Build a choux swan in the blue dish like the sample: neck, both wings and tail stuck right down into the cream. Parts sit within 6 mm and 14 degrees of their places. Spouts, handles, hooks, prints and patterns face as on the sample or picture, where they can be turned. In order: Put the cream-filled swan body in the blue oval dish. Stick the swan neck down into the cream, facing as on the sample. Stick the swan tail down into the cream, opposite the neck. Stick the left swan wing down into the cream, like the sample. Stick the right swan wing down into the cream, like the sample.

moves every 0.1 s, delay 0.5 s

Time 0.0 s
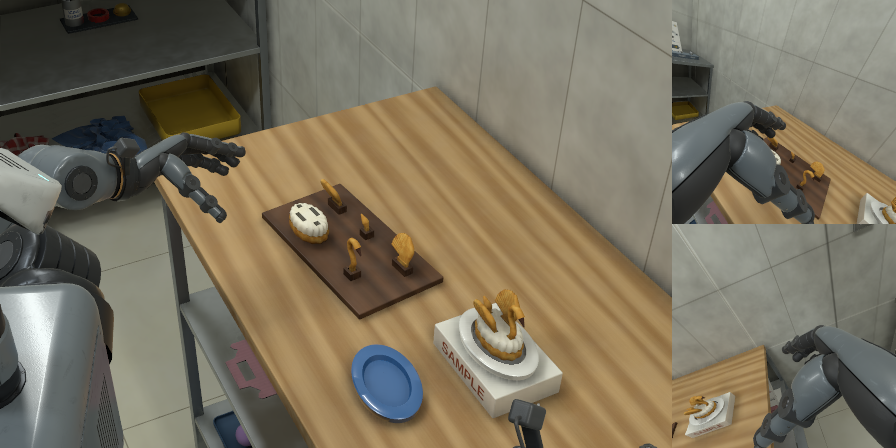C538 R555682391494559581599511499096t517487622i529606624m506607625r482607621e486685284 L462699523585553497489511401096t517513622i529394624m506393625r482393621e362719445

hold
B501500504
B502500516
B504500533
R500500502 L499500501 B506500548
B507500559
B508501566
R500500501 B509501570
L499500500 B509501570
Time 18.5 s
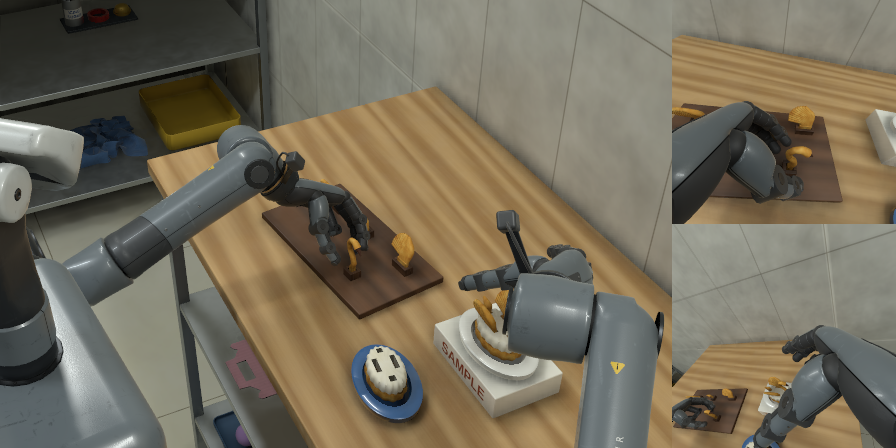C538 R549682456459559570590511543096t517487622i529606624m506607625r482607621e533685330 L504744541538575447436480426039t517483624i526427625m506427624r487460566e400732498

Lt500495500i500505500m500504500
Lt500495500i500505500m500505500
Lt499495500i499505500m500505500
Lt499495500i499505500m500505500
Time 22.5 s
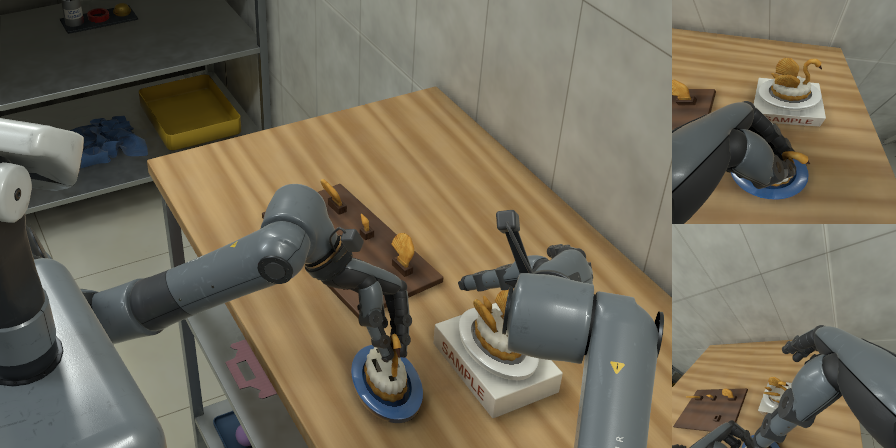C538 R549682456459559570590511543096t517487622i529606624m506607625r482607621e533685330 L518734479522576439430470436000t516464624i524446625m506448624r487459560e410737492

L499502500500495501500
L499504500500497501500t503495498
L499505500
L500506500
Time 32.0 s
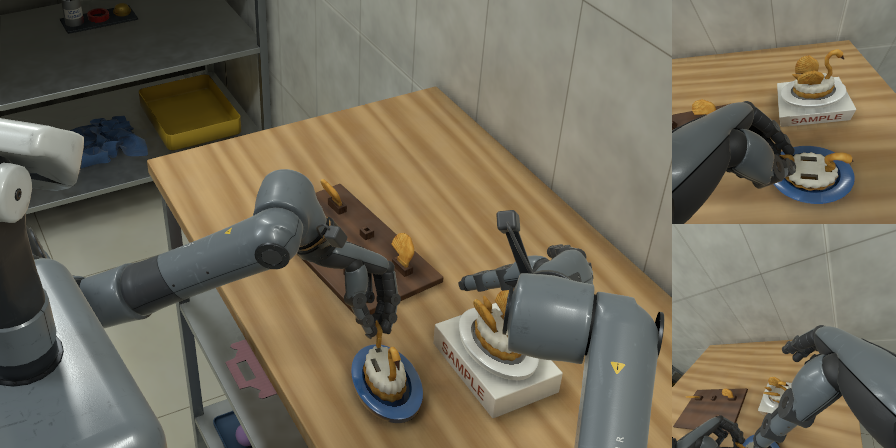C538 R549682456459559570590511543096t517487622i529606624m506607625r482607621e533685330 L513737493516587453424480438000t517462623i525441625m506448623r487459560e405734496

L499504501498499498500
L499505500
L500505500
L500505500
L500506500
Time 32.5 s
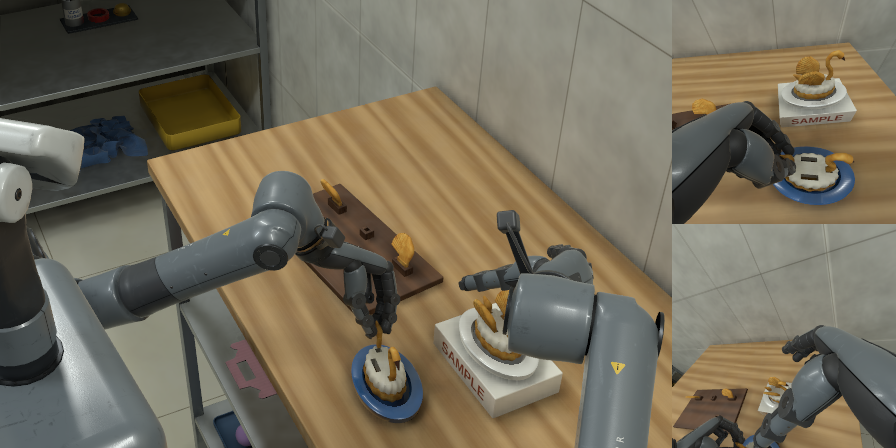C538 R548682456459559570590511543096t517487622i529606624m506607625r482607621e533685330 L512738493519585451424481437000t517462623i525441625m506448623r487459560e404735495

L499506500
L499506500
L500507499
L500507499
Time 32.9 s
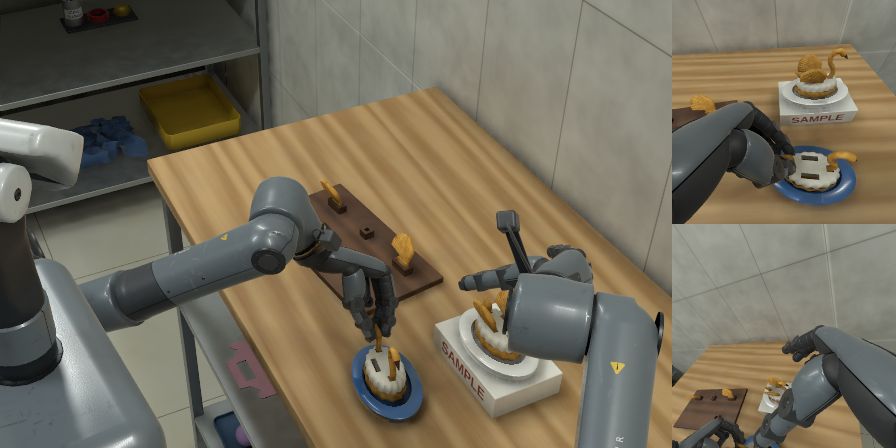C538 R549682456459559570590511543096t517487622i529606624m506607625r482607621e533685330 L512740493520585451424481437000t517462623i525441625m506448623r487459560e402736494

L500506500
L500505500
hold
hold
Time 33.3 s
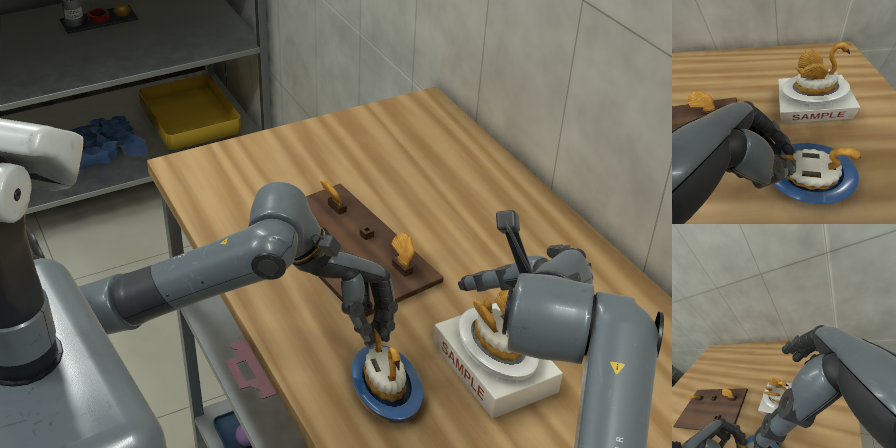C538 R548682456459559570590511543096t517487622i529606624m506607625r482607621e533685330 L512743493519585451424481437000t517462623i525441625m506448623r487459560e401736493

L500500500
hold
hold
hold
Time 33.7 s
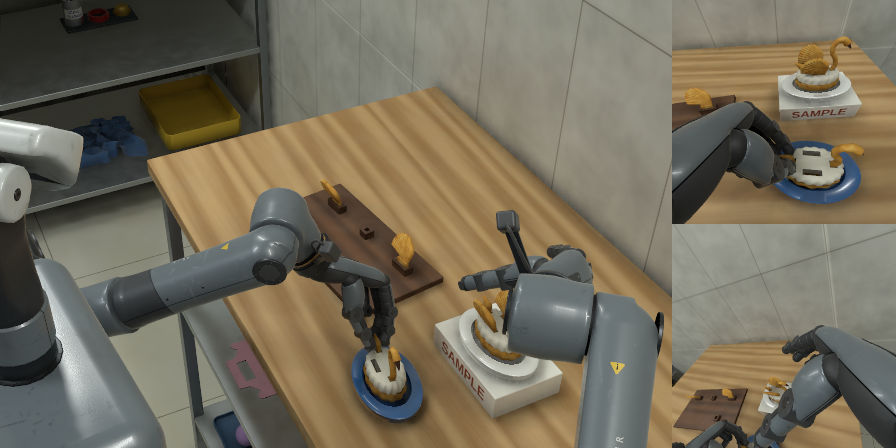C538 R548682456459559570590511543096t517487622i529606624m506607625r482607621e533685330 L512744493520585451424481437000t517462623i525441625m506450622r487459560e401736493

Li500505498m500498501
hold
L501499500t501498499i500502499m500499500
Lt500499500i500499500m500501500
L500499500t500501500i500499500m500499500
Lt500502500i500498500m500498500
L500498500t500503500i500498500m500497500
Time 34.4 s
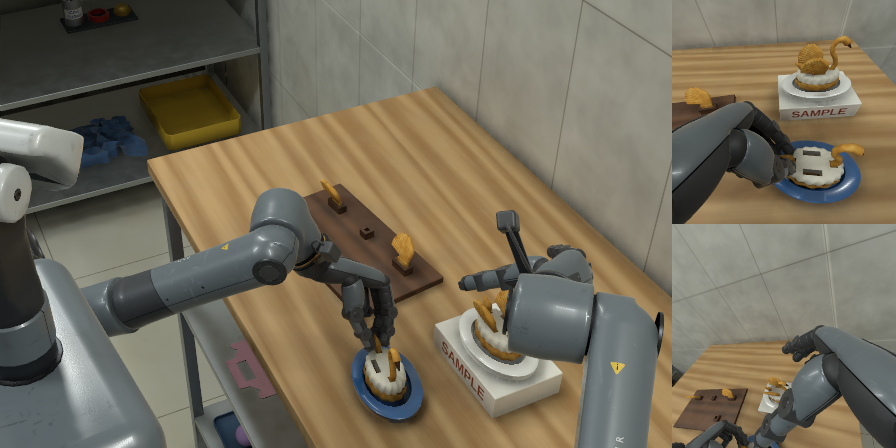C538 R548682456459559570590511543096t517487622i529606624m506607625r482607621e533685330 L512744493519585451424481437000t517462623i525442624m506449623r487459560e401736493

Lt500503500i500497500m500497500
L500498500t500508500i501492500m500488501r500501503
L499497501t500513500i501487500m500483501r500501505
L498494506t500515500i501487500m500482501r500501505
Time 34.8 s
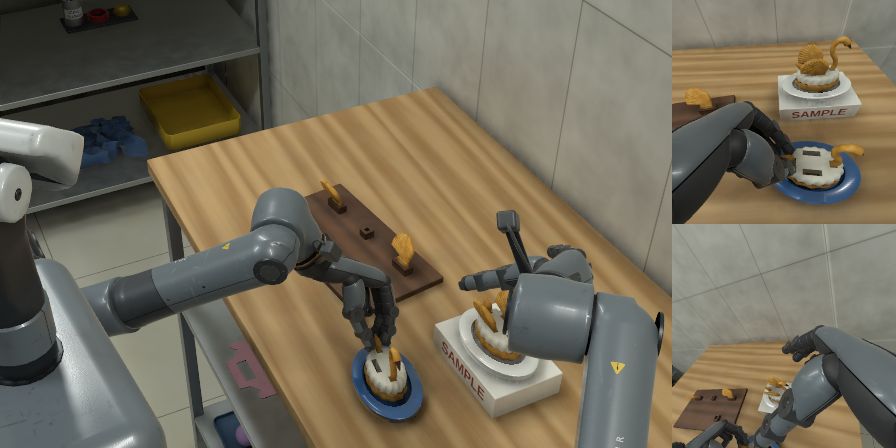C538 R549682456459559570590511543096t517487622i529606624m506607625r482607621e533685330 L512744493519585451424481437002t517463624i525440624m506449623r487459560e401736493

L496489512i501493500m500488501r500500504
L494484518
L494480524
L495480528499501500500
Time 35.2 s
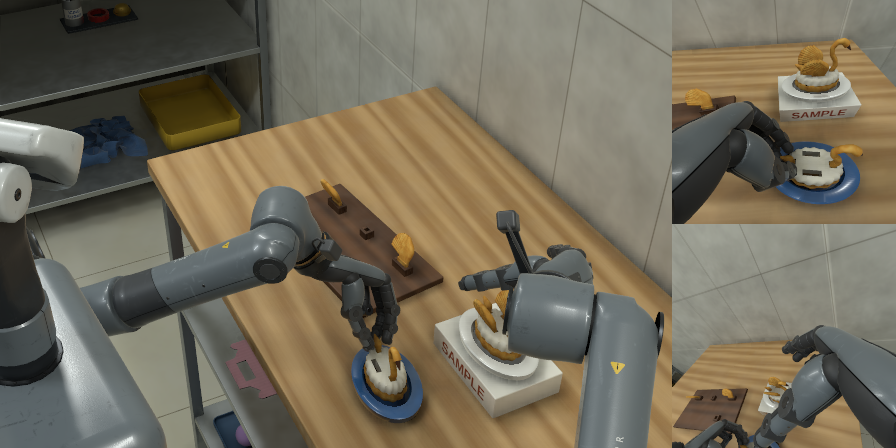C538 R549682456459559570590511543096t517487622i529606624m506607625r482607621e533685330 L512743493519585451424481437015t517468623i525434624m506441623r487459561e401736493

L496481532498501500500
L498483536497501501500
L501485538497501501500
L505489543496501501500
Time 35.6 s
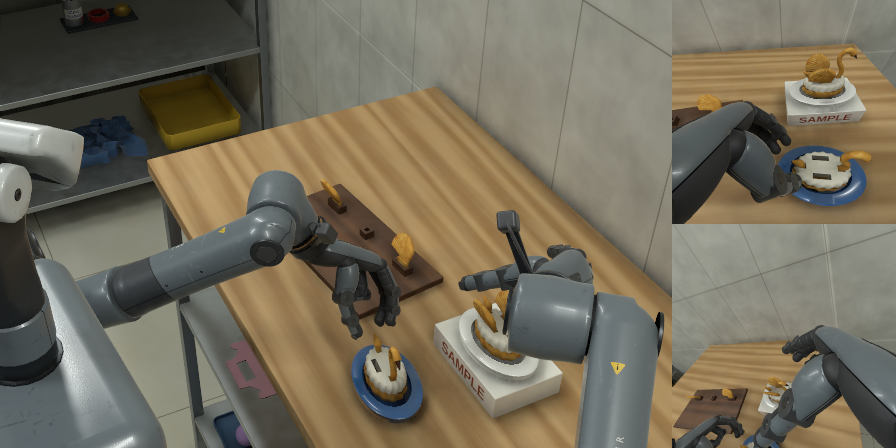C538 R548682456459559570590511543096t517487622i529606624m506607625r482607621e533685330 L510737501520585451424481437040t517481623i526425624m506425624r487460566e402734496

L508494545495501502500
L512499547494502502500
L516504550493502502500
L519509548493502502500
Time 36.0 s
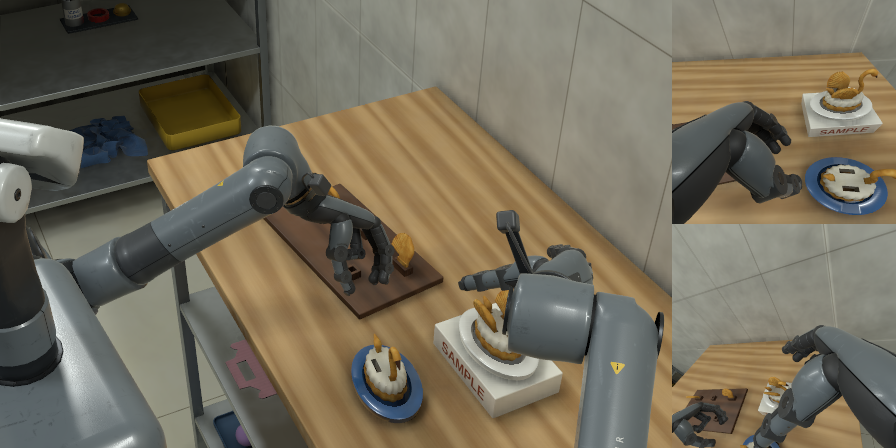C538 R548682456459559570590511543096t517487622i529606624m506607625r482607621e533685330 L509730514518583448424478439040t517482623i526425624m506425624r487460566e406728503

L520512546494502502500
L519514541494502502500
L516515532495501502500
L513515522497501501500
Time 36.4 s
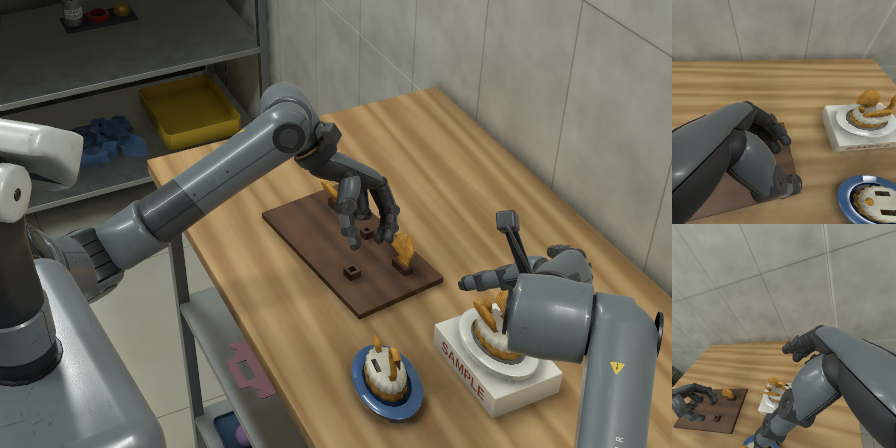C538 R548682456459559570590511543096t517487622i529606624m506607625r482607621e533685330 L515728537513578439422470445040t517482623i526425624m506425624r487460566e417719510

L509514511499500501500
L505512502500500501500
L502507500
hold
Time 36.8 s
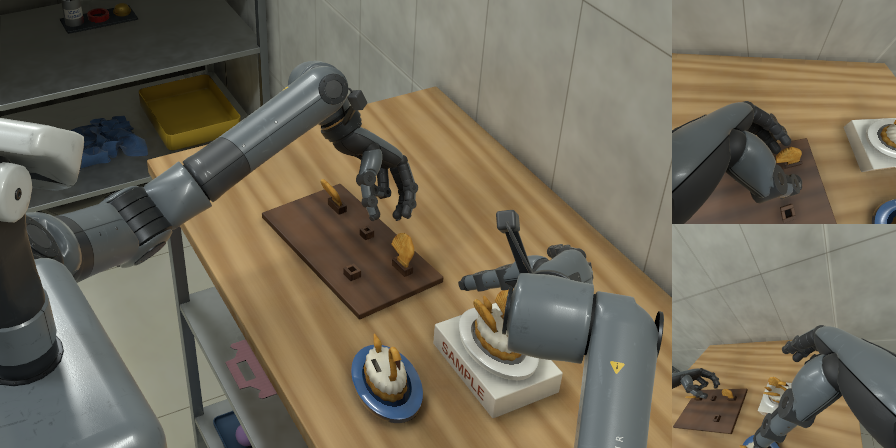C538 R549682456459559570590511542096t517487622i529606624m506607625r482607621e533685330 L522732553509572431422462451040t517482623i526425624m506425624r487460566e435704514

hold
hold
L501504494t500495500i500504500m500504500
L502508489500499500500m500505500
